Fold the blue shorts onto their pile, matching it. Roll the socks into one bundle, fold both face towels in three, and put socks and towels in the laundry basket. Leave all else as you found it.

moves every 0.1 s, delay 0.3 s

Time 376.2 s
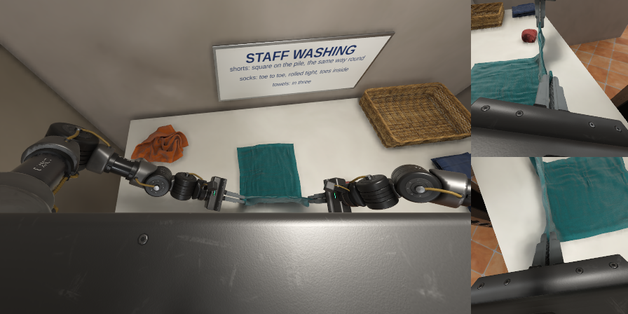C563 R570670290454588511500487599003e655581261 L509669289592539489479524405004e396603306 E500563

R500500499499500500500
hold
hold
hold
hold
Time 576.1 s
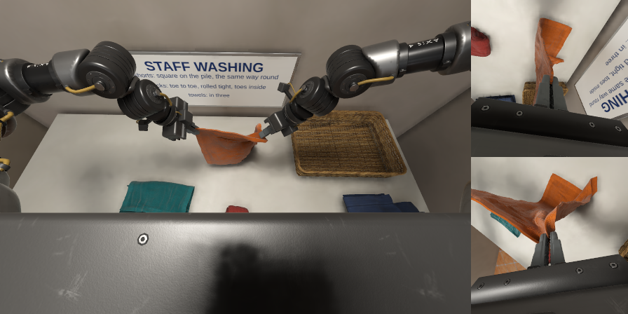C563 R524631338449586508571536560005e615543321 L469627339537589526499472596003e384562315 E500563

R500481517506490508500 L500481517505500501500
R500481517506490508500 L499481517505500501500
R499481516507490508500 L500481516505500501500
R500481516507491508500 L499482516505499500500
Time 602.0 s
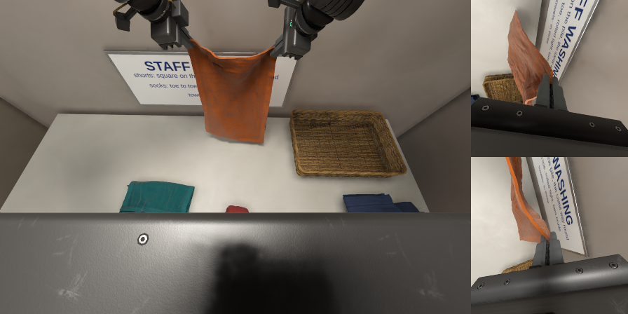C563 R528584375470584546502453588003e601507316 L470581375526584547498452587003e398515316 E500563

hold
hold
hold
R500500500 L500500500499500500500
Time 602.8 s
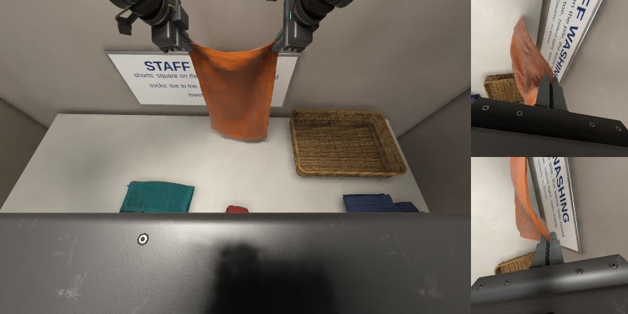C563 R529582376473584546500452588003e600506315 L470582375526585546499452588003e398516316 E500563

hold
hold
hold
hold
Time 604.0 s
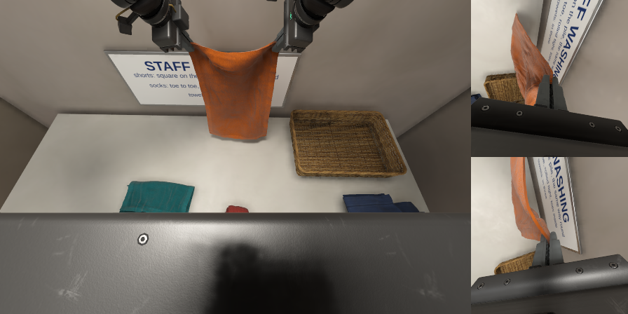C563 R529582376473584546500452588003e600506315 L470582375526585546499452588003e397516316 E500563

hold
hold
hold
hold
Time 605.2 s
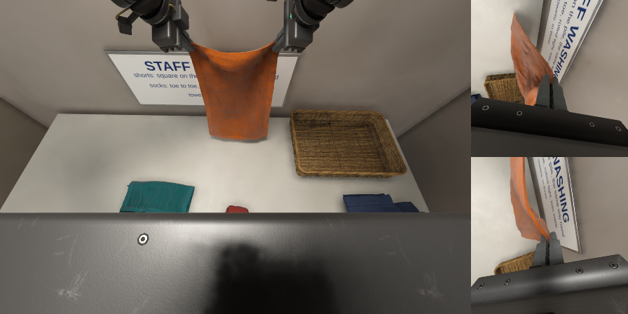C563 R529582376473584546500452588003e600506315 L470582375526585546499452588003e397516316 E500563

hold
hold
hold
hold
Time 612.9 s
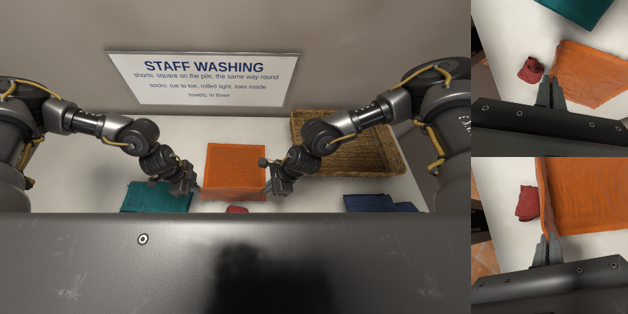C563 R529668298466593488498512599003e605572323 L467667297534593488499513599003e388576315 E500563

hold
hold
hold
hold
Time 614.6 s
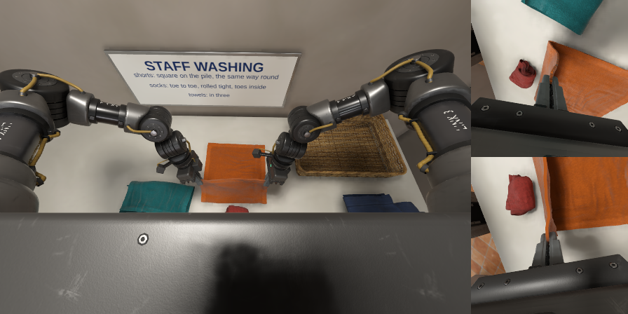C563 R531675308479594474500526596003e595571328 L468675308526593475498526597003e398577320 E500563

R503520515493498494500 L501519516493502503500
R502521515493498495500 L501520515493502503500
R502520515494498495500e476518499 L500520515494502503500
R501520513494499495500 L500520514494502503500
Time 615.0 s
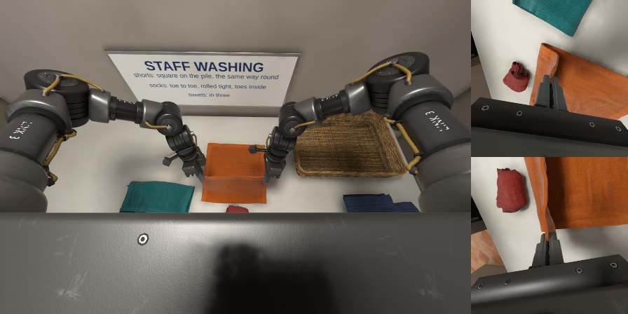C563 R532682313487593465500535594003e586575329 L468682315521592467499534594003e407580323 E500563

R502519511495499495500 L500520512495502503500
R501519509495499496500e475519496 L501519509495502503500
R501518508496499497500e478521494 L500517508496502502500
R500518506496499497500e476521493 L501517507496502502500
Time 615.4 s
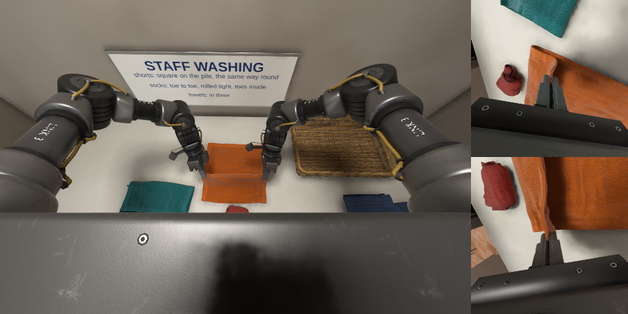C563 R532690318494590458501543590003e576582328 L468690320517589458500542591003e418585324 E500563

R501517507496499497500e473520492 L500517507496501502500
R501517506496499497500e472521490 L501517506496501502500
R501517505496499498500 L500517506496501502500
R500516503497499498500 L500516504497502501500
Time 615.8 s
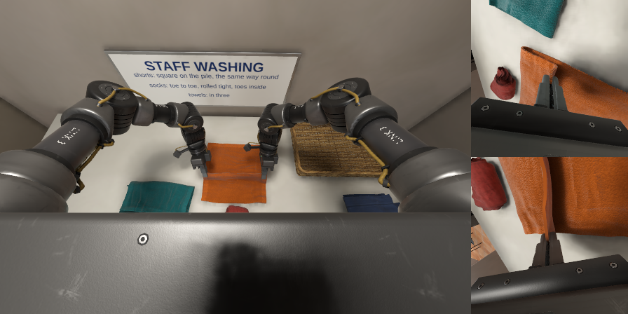C563 R533696321498588453502548588003e567589326 L469696323513587453501547588003e429590324 E500563

R500515503497499499500e470519485 L500515503497501501500
R500509502e479515489 L500509501
R500504500e490508494
Re499502499
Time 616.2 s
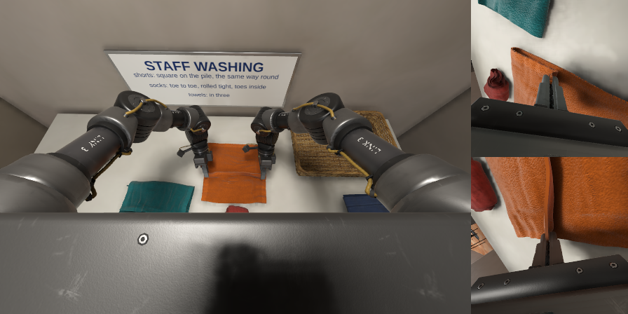C563 R533703323500586448502552586003e555597321 L468703325511585449502551586003e440596321 E500563

hold
L500500500
hold
hold
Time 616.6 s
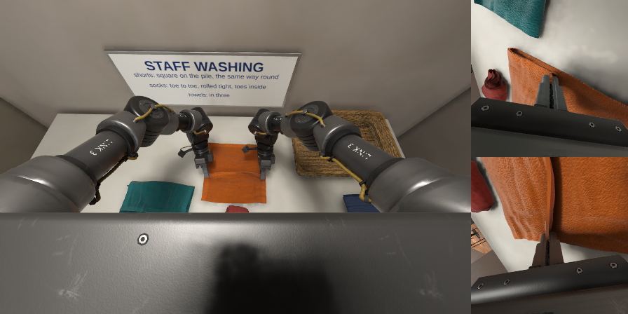C563 R533704323501585448502552585003e553599320 L469703325511585448501552586003e442597321 E500563

R500499503501501500500 L500500502501501500500
R500498506502501499500 L501499505502501500500
R500498508503500499500 L501498507503501500500
R500498506503500500500 L501498507503500500500
R500499505 L500499505
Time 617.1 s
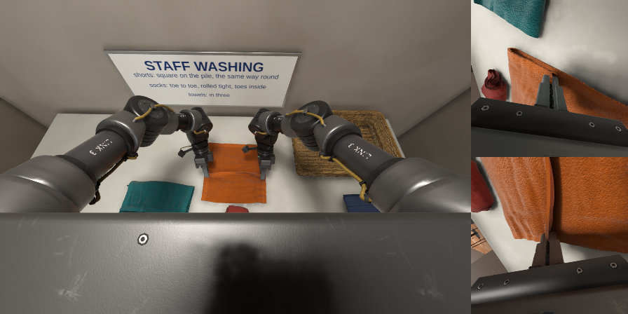C563 R533703324500586449502551586003e554598320 L469703325511585449502551586003e442596321 E500563

R501499504502500500510 L500499504502500500510
R500499502501500500504 L500499502501500500504
R500498501500500500509 L499499501501500500509
hold
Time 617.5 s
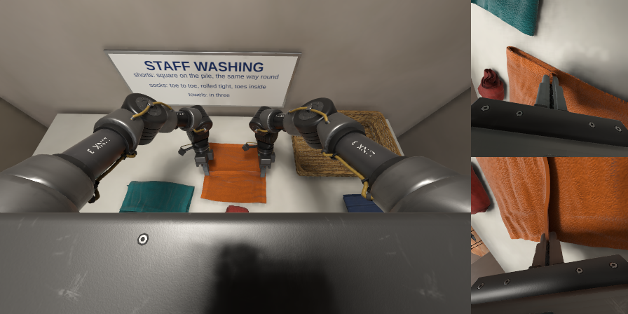C563 R533703326500587451503548587003e555597321 L469703328510587452502548588003e442595322 E500563

R500499500500500500500
hold
R500500500500500500512 L500499501500500500512
R500500500
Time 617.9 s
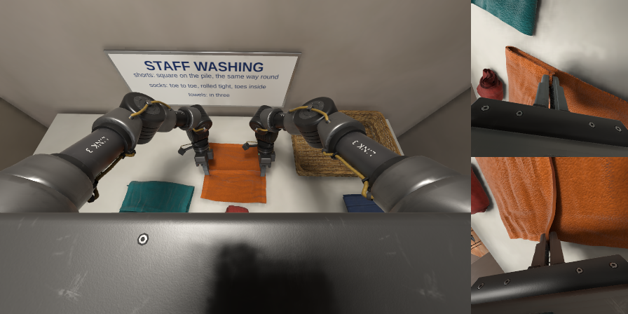C563 R533702327501588452503548588013e555597321 L469703328510588453502547588014e441595322 E500563

R500499500
R500495502502500500500 L500495501501500500500
R500490504503500500500 L500490504503500500500
R501488507504500500500 L500487507504501501500
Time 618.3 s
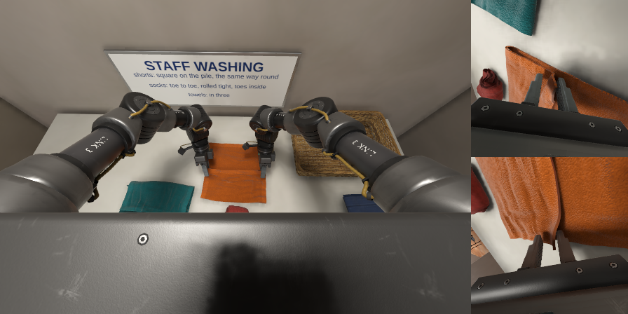C563 R533702327501588452503548588026e555597321 L468702329510588453502547588026e441595322 E500563

R500488508505500500500 L500488508505501501500
R500489511506500500500 L500489510505501501500
R500490512506500500500 L500490511506500501500
R500492513506500500500 L501492512506500501500
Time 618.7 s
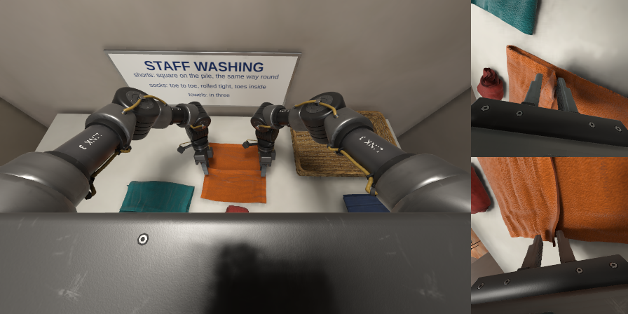C563 R533699329501590455502544590026e561593324 L469699330509589456502544590026e437591324 E500563

R500494513506500500500 L500494513507500501500
R500497508504500500500 L500497509
hold
R500500500501500500500
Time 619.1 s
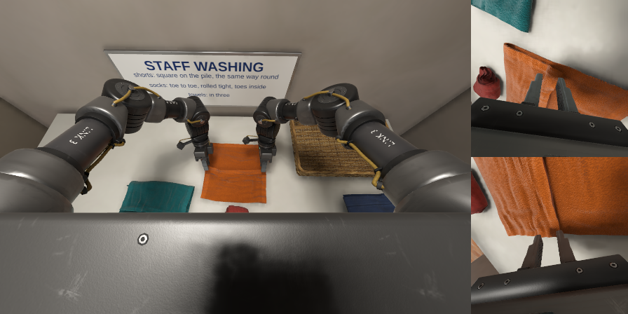C563 R533695333501593463502537593026e565589326 L469695335508593463502537593026e434587326 E500563

hold
hold
hold
hold
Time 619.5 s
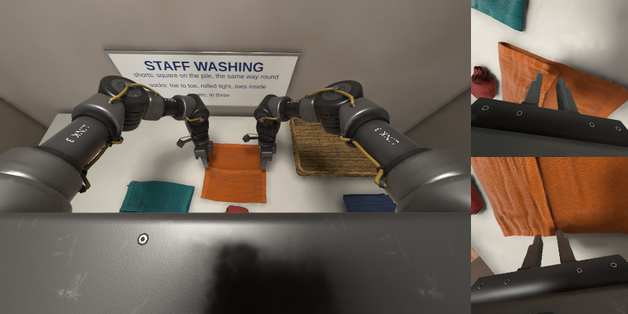C563 R533695335501594466503534594026e566589326 L469695336508594466502534594026e433586326 E500563

hold
R500501500
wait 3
R500499507503500500503 L499500507504500501503
R500498515507500500509 L499499515507501502509
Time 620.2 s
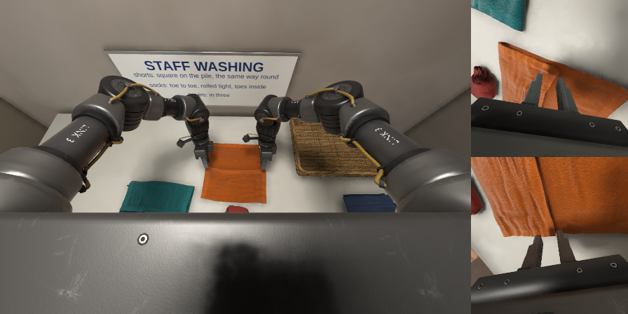C563 R533695335501594466502534594026e565589326 L469695336508594466502534594026e433586326 E500563

R501497523510500500500 L500498523510501502500
R501498525511500500509 L501498525511501502506
R501499527512500500500 L501498527512501502500
R501499527511501500500 L500499528512501502503
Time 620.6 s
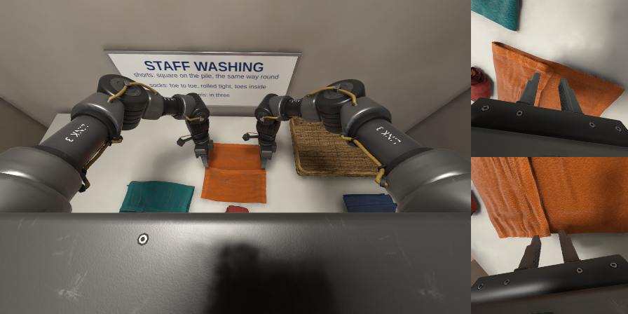C563 R533695340501596473502527596035e567587327 L468695341506596473502527596035e434585326 E500563

R501499526510501500500 L500499527510501502500
R501499524509500500500 L500500524509500502500
R500501521507500500500 L501501521507500501500
R500503518505500500503 L501503519506500501500
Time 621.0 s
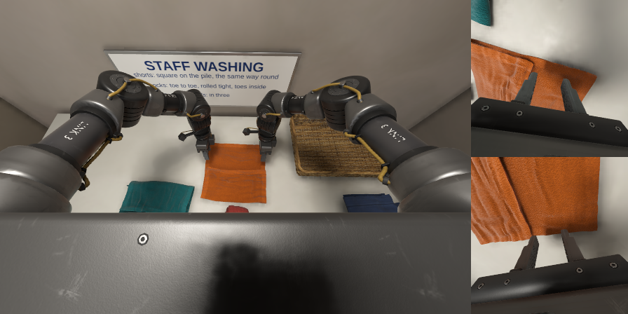C563 R533694350500599487503513599041e568586327 L468694352503599488503512599044e435584327 E500563

R500506516505500500500 L501506517504500501500
R501509515504500500500 L501509516504500501500
R501512514504500500500 L501512515504500501500
R501514513503500500500 L502513514
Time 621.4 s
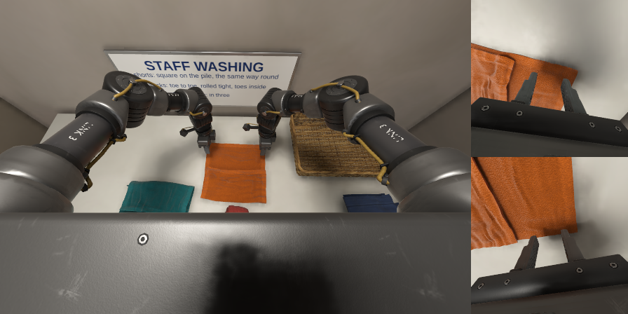C563 R533695357500600495503505600044e566587327 L469695359501600495503505600044e438585327 E500563

R500516512 L501516513502500501500
R500516510502500500500 L500516511e527523484
R500511506 L501511507e519517487
L500504503501500500500e508508494
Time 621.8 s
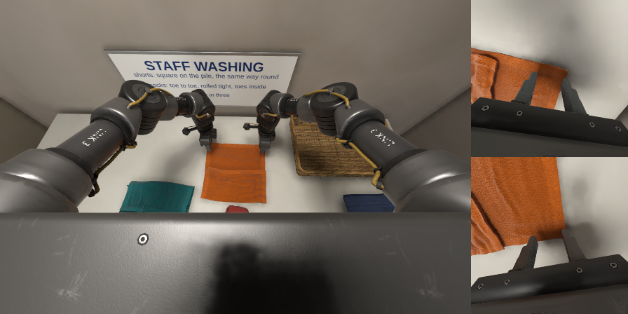C563 R534700363500600499503501600044e561591325 L469700365500600499503501600044e446590324 E500563

hold
hold
hold
R500503501 L500503499
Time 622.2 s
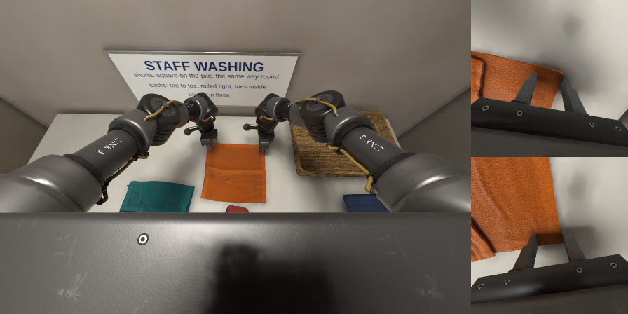C563 R534703364500600500503500600044e557594323 L469703367500600500503500600044e451595321 E500563

R501505502500500501500 L500506498
R501507501 L500508497
R502507501 L499507498
hold
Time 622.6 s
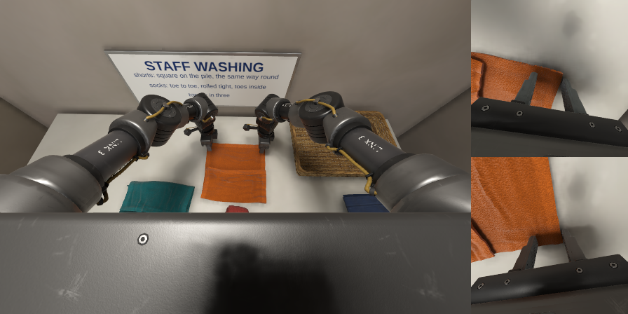C563 R534704365500600500503500600044e556595322 L469705366500600500503500600044e452596320 E500563

L499502499
hold
hold
hold
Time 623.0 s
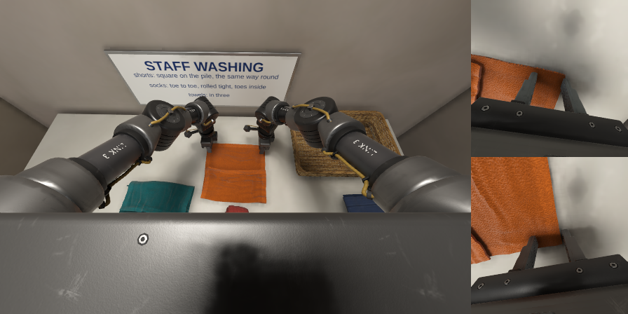C563 R534706365499600500503500600044e555597321 L469706366500600500503500600044e453598319 E500563

R500500500
R500501500 L500501500
R500503500 L500503500
R500503500
R500503499 L501503500
R500503500 L500503500
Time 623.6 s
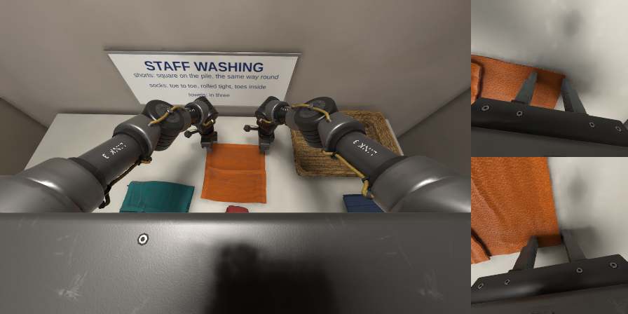C563 R534707365499600500503500600044e554597321 L469707366500600500503500600044e454599318 E500563

R500504500
hold
hold
hold
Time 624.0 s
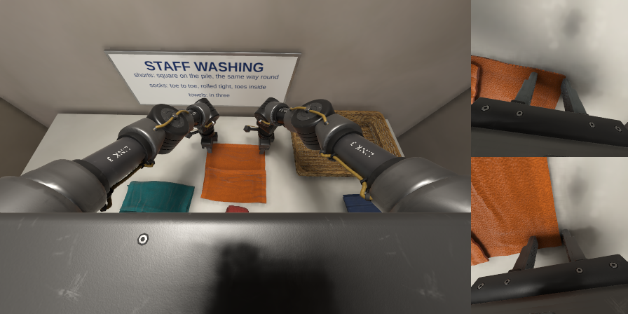C563 R534708365499600500503500600044e552599320 L469708366500600500503500600044e456600317 E500563

R500502499500500500495 L500503499500500500494
hold
R500503498500500500492 L500503498500500500492
R500503499500500500494 L500503497
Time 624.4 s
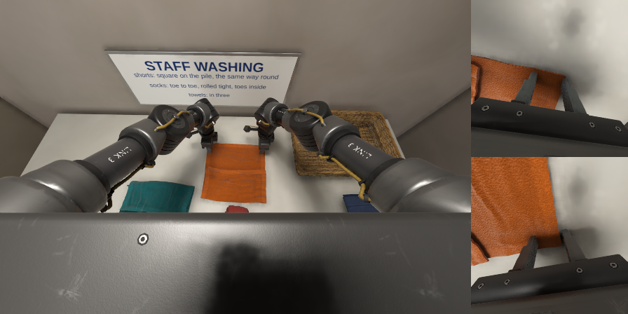C563 R534708365499600500503500600044e552599320 L469708366500600500503500600044e456600317 E500563

R500503499500500500492 L499503497500500500493
R500502499
R500502498500500500497 L499503498500500500497
R500503498
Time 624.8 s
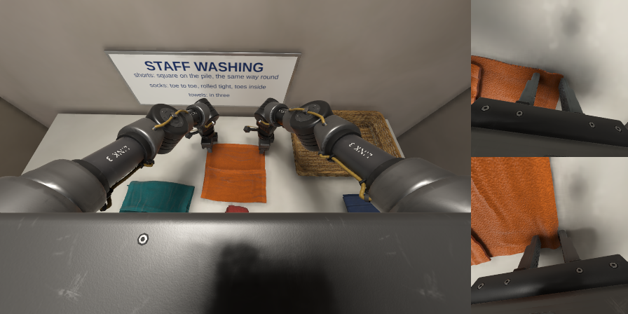C563 R534708365500600499503501600028e552599320 L469708366500600500503500600029e454600318 E500563

R500503498500500500496 L500503498500500500494
R500503498 L500502497
R500503498500500500495 L499503497500500500496
R500503497
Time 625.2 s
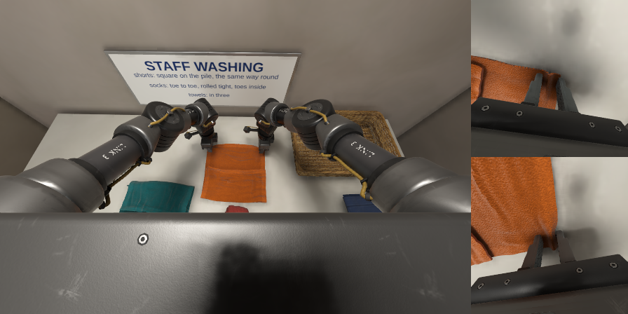C563 R534708364500600499503501600021e554598321 L469708365500600500503500600021e453599319 E500563

R500503498500500500496 L499503498500500500496
R500503498 L499503497
R500503498500500500496 L499503497500500500496
R500503497 L499503497
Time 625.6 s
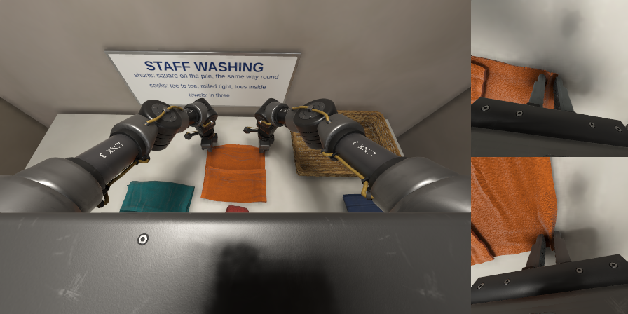C563 R534708363500600499503501600013e555598321 L469708364500600500503500600013e451598320 E500563

R500503497500500500496 L499503498500500500497
L500503497
R500503497500500500497 L500503497499500500497
hold
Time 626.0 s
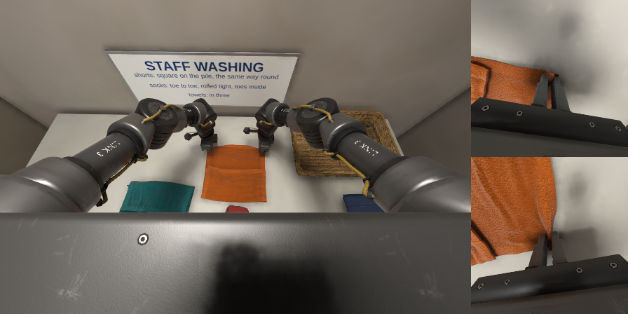C563 R534708363499600500503500600006e556597322 L469708364500600501503499600005e449598320 E500563

R500502497 L499503497
hold
hold
R500503499 L500503498
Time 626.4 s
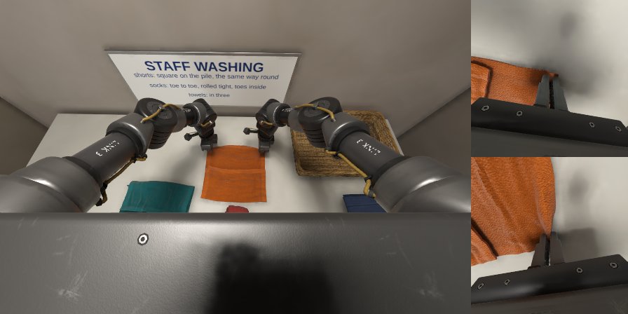C563 R534708362499600500503500600005e557597322 L469708363500600500503500600004e448597320 E500563

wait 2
R500498499 L500499498
R500493498500500499500 L500494497
R501488498 L499490497
R500485497501500500500 L499486497
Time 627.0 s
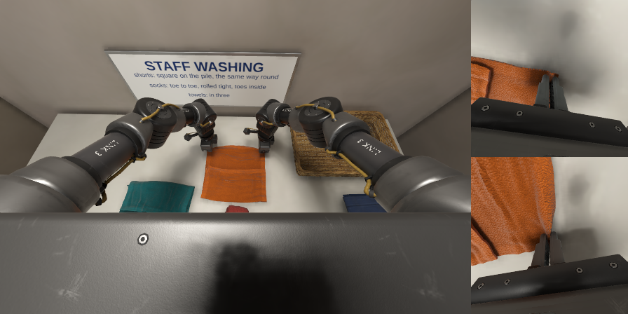C563 R534708362499600500503500600005e558597322 L469708363500600500503500600004e448597321 E500563

R500482495 L500484495
R500481492 L500483493
R500481489500500501500 L500483490501500499500
R499481487501500501500 L499483488
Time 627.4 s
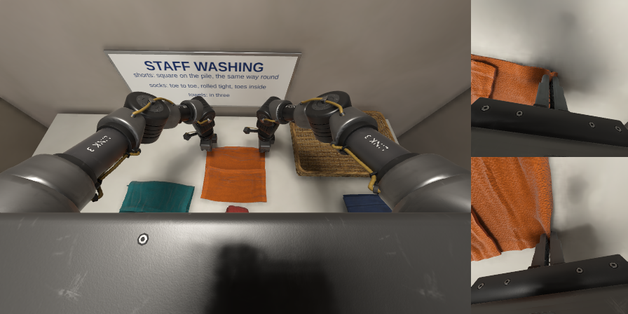C563 R534703360500600501503499600004e565592324 L469704361500600500503500600004e442592323 E500563

R499481484502500501500 L499483485502500499500
R499481481503500502500 L499484483503500498500
R499483477504500502500 L499484479504500498500
R499484475505500502500 L499485476504500498500
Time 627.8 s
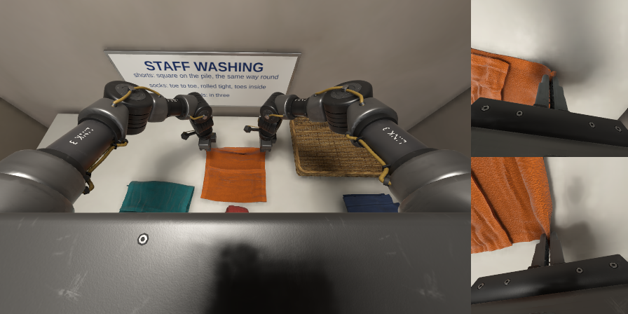C563 R534696356499600502503498600004e574586327 L469697358501600502503498600004e432587325 E500563

R498486472506500502500e523491499 L500486474506500498500
R498488469507500503500 L499489471507500497500e474494497
R498491466508500503500 L499492469508500497500
R498493466509499503500 L499495468509501497500
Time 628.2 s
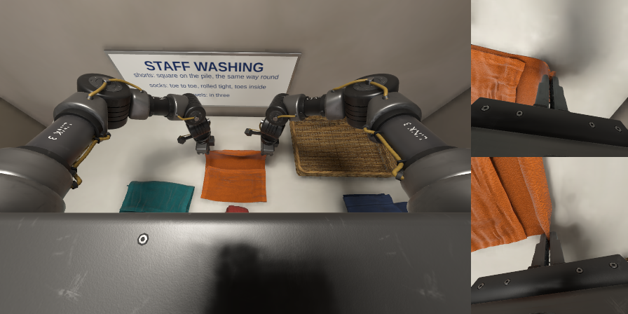C563 R533689348497600508503492600004e584583327 L468691350503600507503493600004e420583325 E500563

R498497465510499503500 L499498468510501497500
R498501465511499503500 L499500468511501497500
R499504466512500503500 L498503469512500498500
R498507468512499502500e504521490 L499505471512501498500e490517490
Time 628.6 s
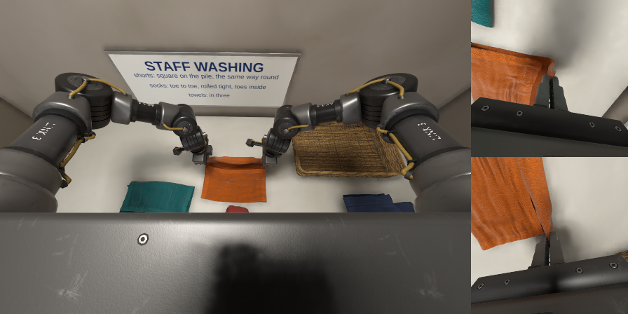C563 R533686335493598518503482598004e591584325 L468688338507598518503481598004e412584323 E500563

R498509470512499502500e502523489 L499508473512501498500e492519489
R498512473511499502500e502523488 L499510475511501498500
R498513476510499502500 L499512478510501498500e488524483
R499515478509499502500e503520488 L500513480509501498500e486524481
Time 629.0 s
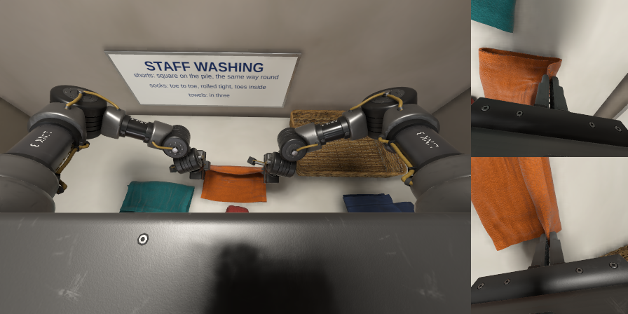C563 R532687322489594533503467594004e593592321 L468689326510594533503466594004e407590319 E500563

R499515482507499502500e499515491 L499513483508501498500e489521483
R500516485506500501500e492510496 L499513486507501499500e497515489
R500515489505500501500e483507501 L499513489505500499500e502512493
R499515491505500501500e480506502 L500513492504500499500e506511495
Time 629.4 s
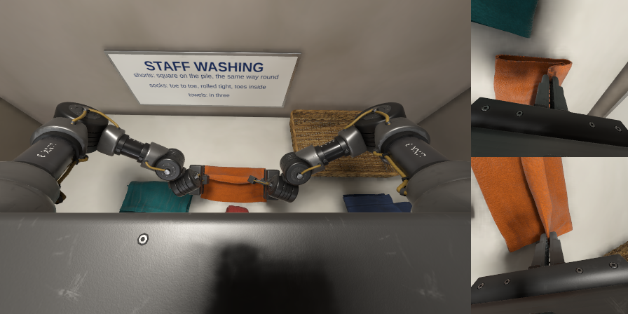C563 R532692313486588545503455589004e594600316 L468694318512589544503455589004e403599313 E500563

R499514495e485508499 L500513495503500499500e507510496
R499514496502500501500e490510496 L500512497503500499500e508509497
R499512497e495510495 L501511498e506509496
R500511498501500500500e498510494 L501509499e503508495
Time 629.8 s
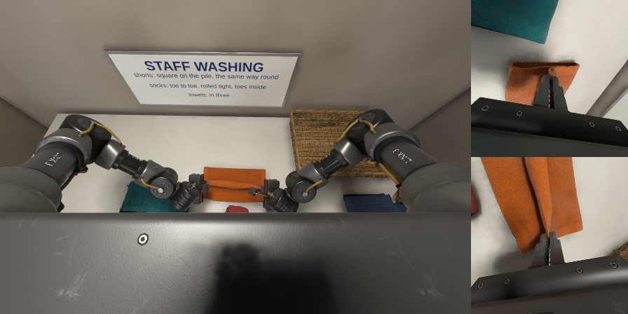C563 R532699308485585550503450586004e588603316 L467699314513586550503449586004e404604310 E500563

R500506500e499506496 L501506499501501500500e501505496
R500503500501500500500e499503498 Le501502499
hold
hold
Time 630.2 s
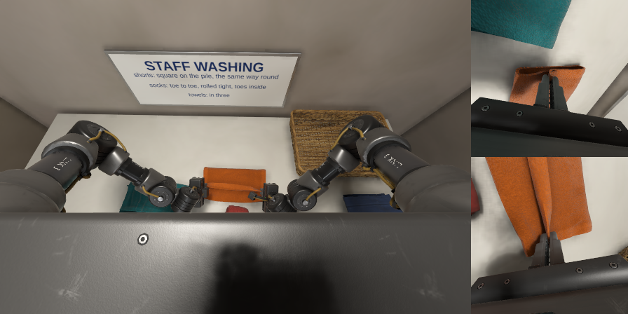C563 R532703308485585551503449586004e588606314 L467703313514585551503448585004e405607308 E500563

hold
hold
hold
R500500499 L500499499
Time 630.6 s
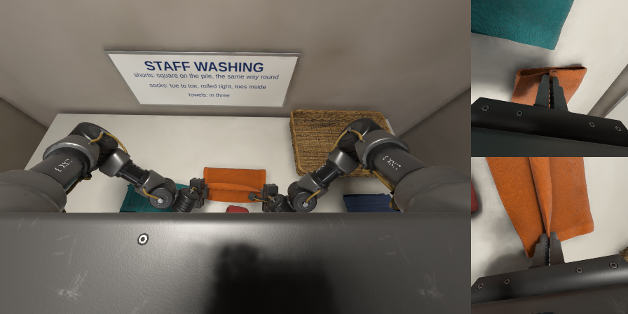C563 R532703308485584552503448586004e587607313 L467703313514584552504447585004e405607308 E500563

R500499498 L500499498e497503496
R500499497e502502498 L500499497e495505494
R500499497500500500510e503503497 L500500497500499500510e495505493
R500499497500500500504e503503497 L500500497500500500504e496504495
R500499498500500500513e500501499 L501499498500500500512e496504495
Re500501499 L500499499e496504495
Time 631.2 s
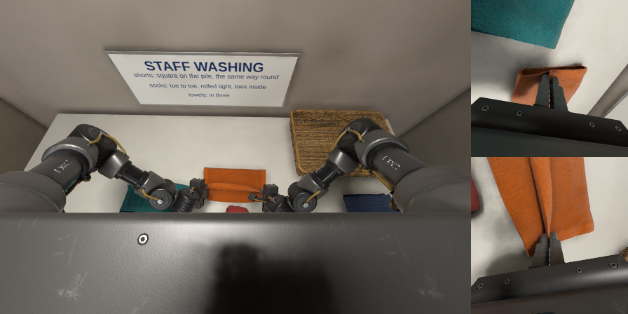C563 R532703307485584551503448586004e588607313 L467703312514584552503447585004e404608306 E500563

R499499499500500500512e500501499 L500499499500500500517e496504495
R499499498e500502499 L500499498e496504494
R500499497e501502498 L500499497e496504494
R500499495e503505496 L500499495e497504494
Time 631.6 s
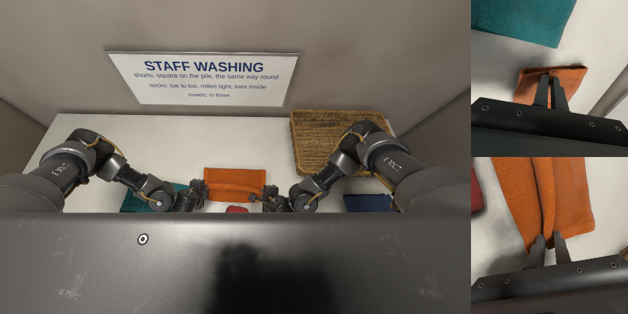C563 R532703306485584551503449586023e589608312 L467703311514585552503448585021e402610304 E500563

R500499493e504508492 L500499494e499505495
R500499490e506512488 L501499491e501505496
R500499488e506515485 L500499488e503506496
R500499486e505518482 L500499485e505506497
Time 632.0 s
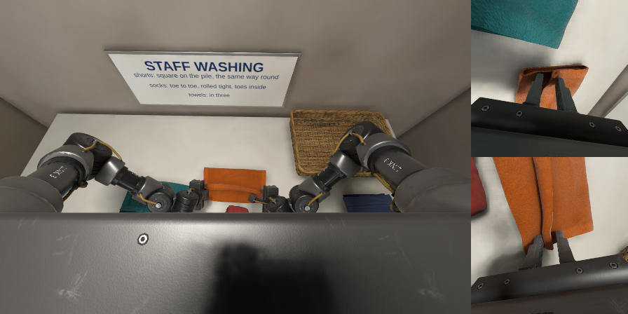C563 R532703305485584551503448586024e590609311 L467702310514585551503448585024e401611302 E500563

R500499486e503519481 L500499486e507506498
R500498488e501517482 L500498487e507506498
R501498490e500515485 L500498489e505505497
R501496492e501509490 L500496492e500504496
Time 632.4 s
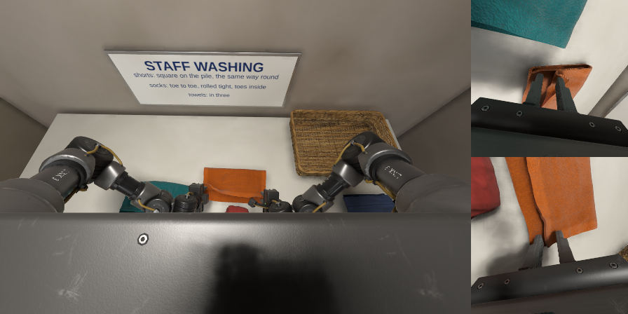C563 R531702300485585551503449586024e593616304 L467702305514585551503448585024e402613301 E500563

R500495493498500500500e505505493 L500494493498500500500e494502494
R499491494496500500500e515501492 L501491494496500500500
R499488495494500500500e526499487 L501488494494500500500
R499485495493500500500e538500477 L501485496493500500500
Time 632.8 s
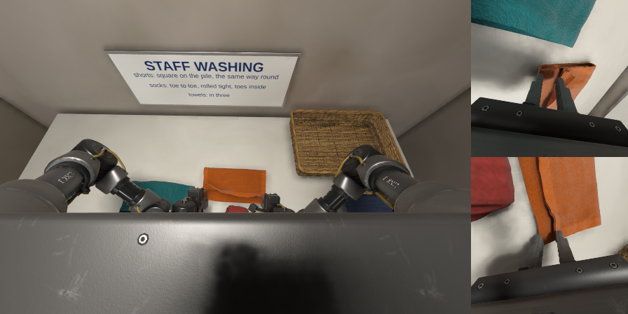C563 R532701296485585551503449586024e594620299 L468701301514585551503448585024e402615299 E500563

R499483496492500501500 L501483495492500499500
R497484496493500501500 L502484497493500499500
R498487498495500501500 L501487497494500499500
R499490500496499501500 L500490500496500500500
